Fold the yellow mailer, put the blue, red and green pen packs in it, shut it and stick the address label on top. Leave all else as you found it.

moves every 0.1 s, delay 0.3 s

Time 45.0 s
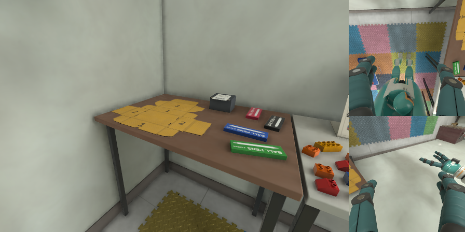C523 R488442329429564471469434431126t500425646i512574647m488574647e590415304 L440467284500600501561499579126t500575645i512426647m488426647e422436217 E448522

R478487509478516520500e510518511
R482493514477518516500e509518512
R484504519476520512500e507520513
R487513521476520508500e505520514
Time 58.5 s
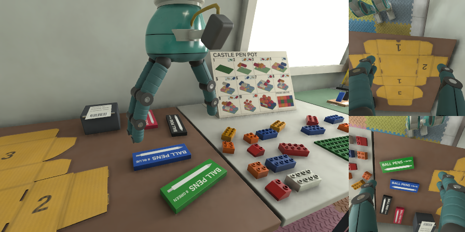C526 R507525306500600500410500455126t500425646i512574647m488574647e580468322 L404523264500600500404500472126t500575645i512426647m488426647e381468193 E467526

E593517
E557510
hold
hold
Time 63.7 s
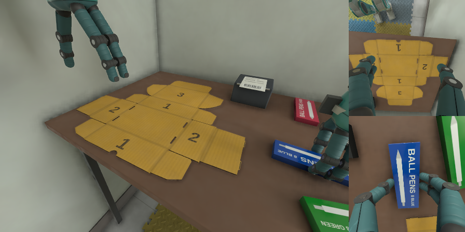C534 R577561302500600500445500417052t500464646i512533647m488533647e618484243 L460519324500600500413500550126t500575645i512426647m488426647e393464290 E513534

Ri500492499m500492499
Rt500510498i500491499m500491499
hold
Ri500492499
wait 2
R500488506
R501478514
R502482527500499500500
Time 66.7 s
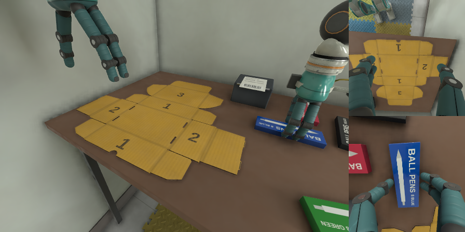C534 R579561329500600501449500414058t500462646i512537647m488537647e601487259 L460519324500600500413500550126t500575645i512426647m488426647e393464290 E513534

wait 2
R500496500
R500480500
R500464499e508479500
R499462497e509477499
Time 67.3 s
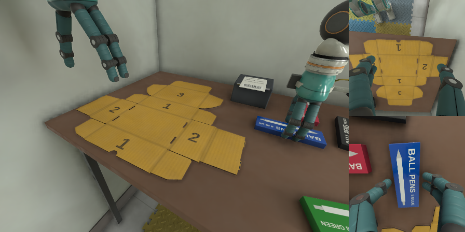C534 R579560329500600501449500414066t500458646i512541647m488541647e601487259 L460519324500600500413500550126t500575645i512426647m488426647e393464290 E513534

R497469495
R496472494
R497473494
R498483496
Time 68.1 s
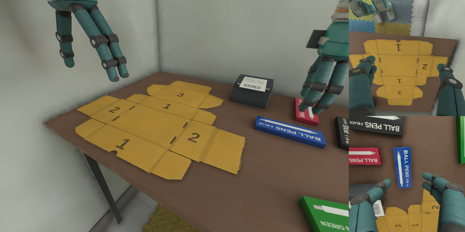C534 R577538326500600501449501414066t500458646i512541647m488541647e607475258 L460519324500600500413500550126t500575645i512426647m488426647e393464290 E513534

R495502459500494500500
R495503449500493500500
R495503449499492500500
R495503450499492500500e522494472
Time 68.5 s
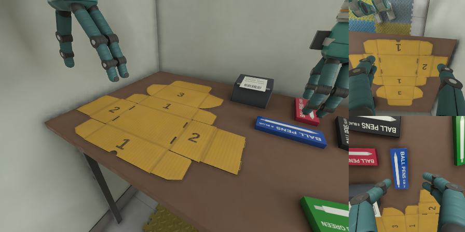C535 R576538321500600501452501412067t500457646i512541647m488542647e609475256 L460519324500600500413500550126t500575645i512426647m488426647e393464290 E513534

R495503451499492501500
R494503450499492501500
R494503450499492500500
R495502451500492500500
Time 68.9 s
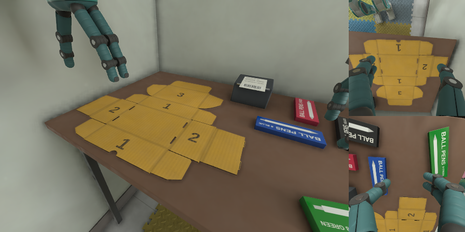C534 R574539299500600501462501407069t500456646i512542647m488542647e620474243 L460519324500600500413500550126t500575645i512426647m488426647e393464290 E513534

R495502455499493501500
R497502472499496501500
R499501490
hold
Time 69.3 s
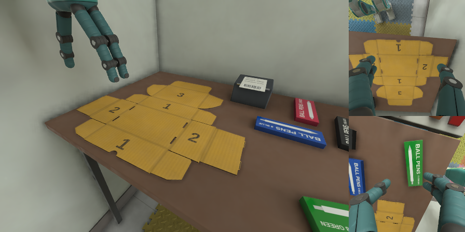C534 R572541278500600501474501404069t500456646i512542647m488542647e627472231 L460520324500600500413500550126t500575645i512426647m488426647e393464290 E513534

hold
R502517501499499499500
R503534501499498499500
R503541501499498500500
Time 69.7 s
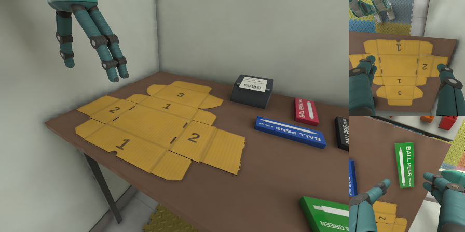C534 R571541273499600501476501403069t500456646i512542647m488543647e629471227 L460520324500600500413500550126t500575645i512426647m488426647e393464290 E513534

R502538500500499500500
R501528499
R500516500
R500507500
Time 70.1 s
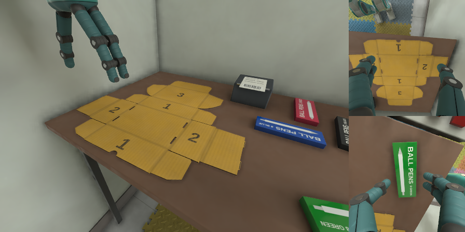C534 R572555273500600499478499402069t500456646i512542647m488543647e628477228 L460520324500600500413500550126t500575645i512426647m488426647e393464290 E513534

R500502500
hold
hold
hold
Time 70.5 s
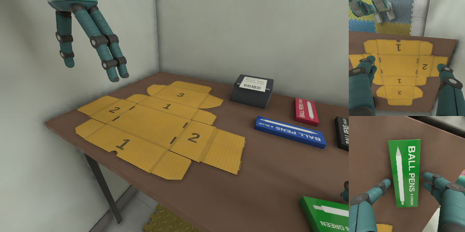C534 R572561273500600499478500402069t500456646i512542647m488543647e627482228 L460519324500600500413500550126t500575645i512426647m488426647e393464290 E513534

Rt500504500i500496500m500496500
Rt500505500i500495500m500495500
Rt500505500
Rt500505500i500495500m500495500
Rt500505500i500495500m500495500
Rt500505500i500495500m500495500
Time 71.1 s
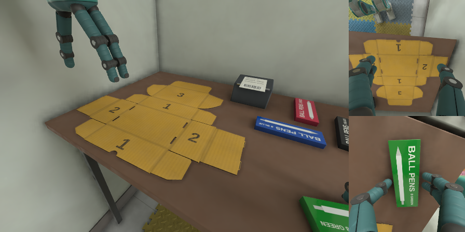C534 R572561273500600500478500402062t500460646i512539647m488539647e627482228 L460519324500600500413500550126t500575645i512426647m488426647e393464290 E513534

Rt500505500i500495500m500495500
Rt500501500i500499500m500495500
Rt500502500i500498500m500498500
Rt500507499i500496499m500496499
Rt500511498i500493499m500494499
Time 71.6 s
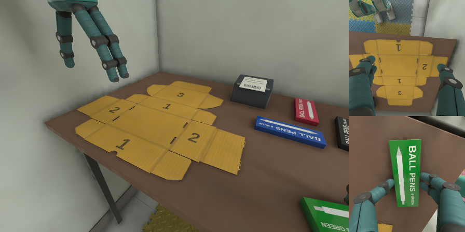C534 R572561273500600500478500402052t500465646i512534647m488534647e627482228 L460519324500600500413500550126t500575645i512426647m488426647e393464290 E513534

Ri500492498m500493498
Rt500511497i500491498m500491498
Rt500511498
hold
Ri500492499
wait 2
R500481500
R502465503
R513472516500504499500
R524491529500508500500e500490504
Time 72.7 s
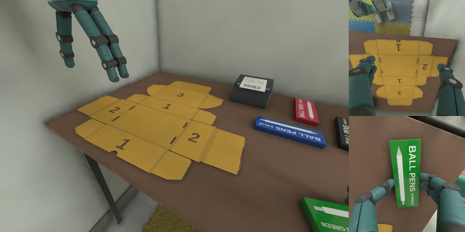C534 R572560273500600499478499402050t500466646i512533646m488533646e627482228 L460519324500600500413500550126t500575645i512426647m488426647e393464290 E513534

R530499535500509500500
R531501536500509500500
R529500536500510500500
R529500535500510500500
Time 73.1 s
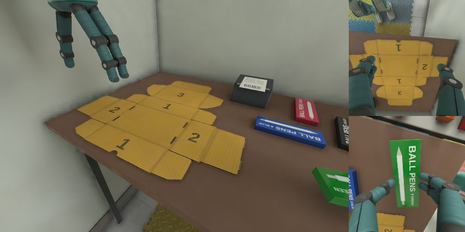C534 R579551281500600500471500404050t500466646i512533646m488533646e628475228 L460519324500600500413500550126t500575645i512426647m488426647e393464290 E513534

R530500536500509499500
R530500536501509499500
R529500536501510499500
R530499536501510499500
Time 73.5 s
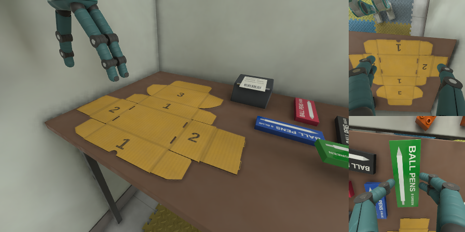C534 R592551297500600499457499410050t500466646i512533646m488533646e626476232 L460519324500600500413500550126t500575645i512426647m488426647e393464290 E513534

R530499536501509499500
R529501534500509500500
R525508529500508500500
R520514523501506499500
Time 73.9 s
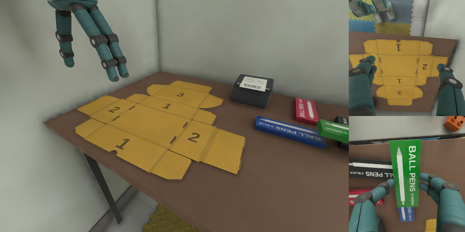C534 R606551313500600499445500417050t500466646i512533646m488533646e621478240 L460519324500600500413500550126t500575645i512426647m488426647e393464290 E513534

R511514513
R504509504501501499500
R501505500
hold
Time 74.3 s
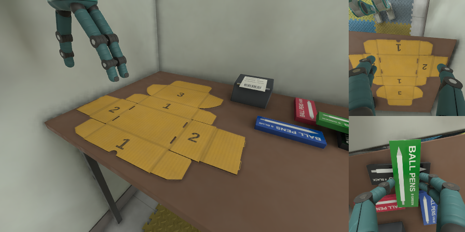C534 R615555324500600499436499423050t500466646i512533646m488533646e612482251 L460519324500600500413500550126t500575645i512426647m488426647e393464290 E513534

hold
hold
R500500500t500508498i500494499m500494499
Rt500503500i500498500m500498500
Rt500499500i500501500m500501500
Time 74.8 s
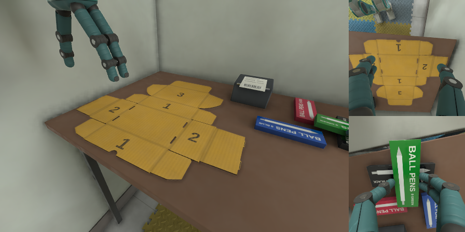C534 R616557324500600500436500423050t500466646i512533646m488533646e611483252 L460519324500600500413500550126t500575645i512426647m488426647e393464290 E513534

Rt500498500i500502500m500502500
Rt500497500i500503500m500503500
Rt500496500i500504500m500504500
Rt500494500i500506500m500506500
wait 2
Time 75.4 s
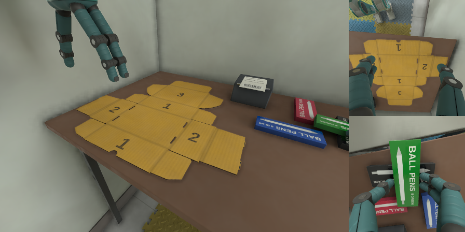C534 R616557324500600500436500423055t500463646i512536647m488535647e611483252 L460519324500600500413500550126t500575645i512426647m488426647e393464290 E513534

hold
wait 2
R500497500
R500481500e504487500
R500464500
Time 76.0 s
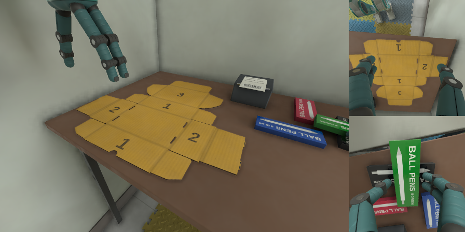C534 R616557324500600500436500423066t500458646i512541647m488541647e611483252 L460519324500600500413500550126t500575645i512426647m488426647e393464290 E513534

R499462497
R497469494499500500500
R496471494
R496473495
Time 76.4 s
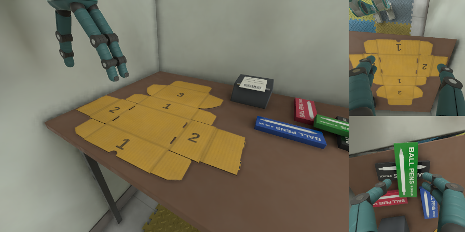C534 R616547324501600500436501423066t500458646i512541647m488541647e613478251 L460519324500600500413500550126t500575645i512426647m488426647e393464290 E513534

R498484497
hold
hold
R500500500
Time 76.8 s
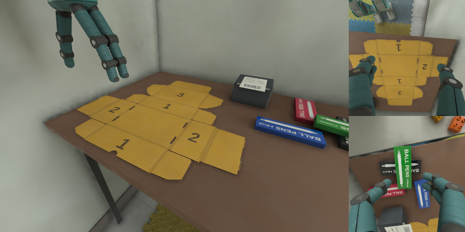C534 R614535322501600500436500423066t500458646i512541647m488541647e616472248 L460519324500600500413500550126t500575645i512426647m488426647e393464290 E513534

hold
Rt500498500i500502500m500502500
Rt500490502i500510502m500510502
Rt500480502i500519502m500519502
Rt500472500i500528500m500528500
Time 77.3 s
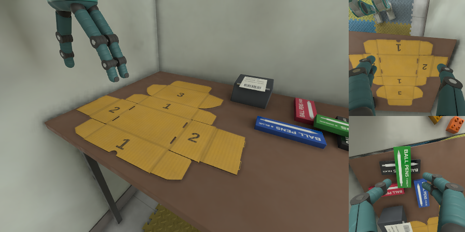C534 R614534322500600500436500423066t500458646i512541647m488541647e617471248 L460519324500600500413500550126t500575645i512426647m488426647e393464290 E513534

Rt500479499i500520499m500521499
Rt500489499i500515498m500516498
Rt500494498
Rt500496499
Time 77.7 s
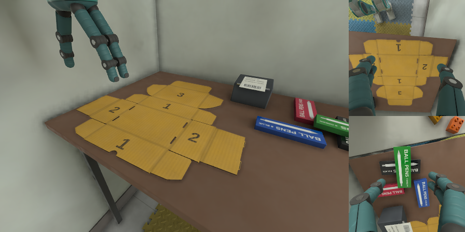C534 R614534322500600500436500423102t500439648i512559649m488558649e617471248 L460519324500600500413500550126t500575645i512426647m488426647e393464290 E513534

Rt500497499
R489498500t500510500i500492500m500491500 L504508508
R468493501t500512500i500488500m500488500 L511521521
R455491504500504500500t500511499 L516532531
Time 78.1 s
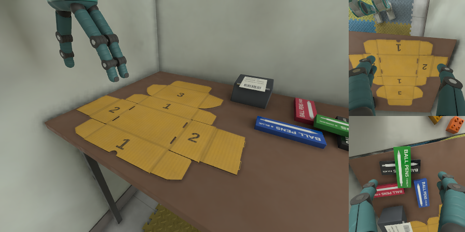C534 R614534322500600500436500423126t500426646i512574647m488574647e617471248 L460519324500600500413500550126t500575645i512426647m488426647e393464290 E513534

R454493507501510501500t500508499i500490499m500490499e491496511 L518535534500499500500
R459498511503517502500t500506499i500490499m500490499 L518534534
R464501514504524503500t500506500i500489500m500489500 L518534534
R467504516504529503500t500506500i500488500m500488500 L518535534
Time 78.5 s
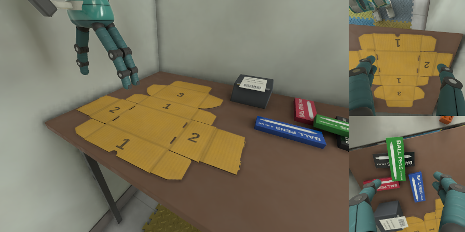C534 R603532322501600500434500425110t500436646i512563647m488563647e615471250 L464527331500600500413500550126t500575645i512426647m488426647e400469294 E513534

R467504517504530503500t500507500i500488497m500488497 L518535534
R467504517505530503500t500507500i500488493m500488494 L521535526501499499500
R467504516505530503500t500508500i500487487m500487487 L527535513
R467505516504530503500t500508498i500488487m500488487 L524531503501500500500
